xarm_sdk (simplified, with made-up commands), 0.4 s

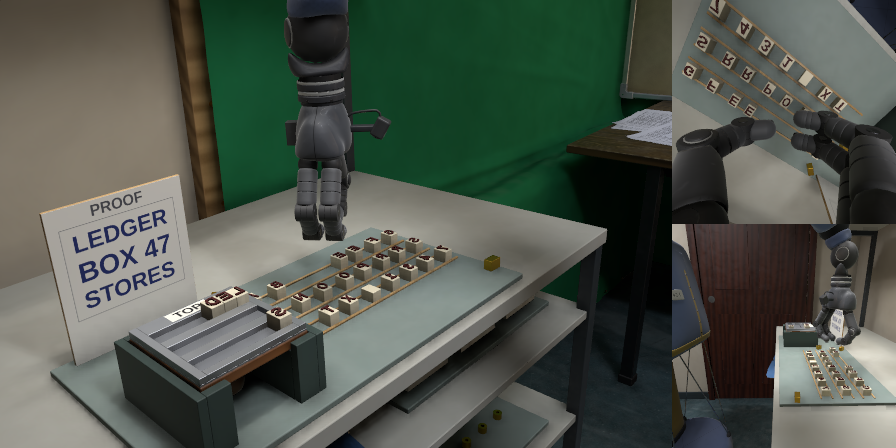R 775 -166 93, -2 -1 -100, -64 76 0, 19, tips 0 -21 158, 15 20 160, -15 20 160. Base. Camera 125 316 421, 74 -56 -37, -62 -79 -5
arm.set_servo_cartesian([775.4, -166.0, 92.7, 179.8, -1.0, -139.8])
arm.set_gripper_position(104)
arm.move_thumb(0.0, -21.2, 158.3)
arm.move_index(15.2, 20.1, 160.1)
arm.move_middle(-15.2, 19.7, 159.8)
base.move(0.0, 0.0, 0.0)

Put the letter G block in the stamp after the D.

arm.set_servo_cartesian([800.7, -234.0, 77.4, 180.1, -0.4, -156.6])
arm.set_gripper_position(102)
arm.move_thumb(0.0, -21.3, 158.4)
arm.move_index(15.2, 19.9, 160.1)
arm.move_middle(-15.2, 19.5, 159.9)
base.move(0.0, -0.1, 0.0)
